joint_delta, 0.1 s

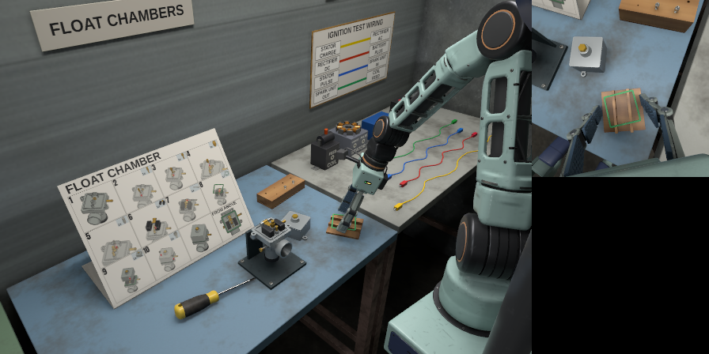R joints 51 21 36 129 13 25 -73, 439 -54 37, 24 23 -94, 70 -72 0, 83. Torso joints 284. Base. Camera -198 622 719, 71 -47 -52, -56 -82 -3

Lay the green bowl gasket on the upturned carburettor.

R500500500500500500500489
